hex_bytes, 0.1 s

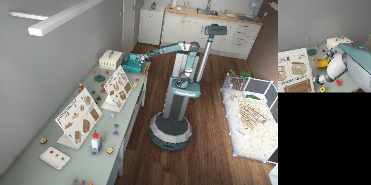R 60 996 1829, -52 76 -38, -58 0 81, 48, tips 15 4 125, 16 89 125, 6 44 75. Base. Camera 2074, 5 60 80, 100 -8 0

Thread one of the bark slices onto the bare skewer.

80080080080080080081D80080080080080080080080080092E800801
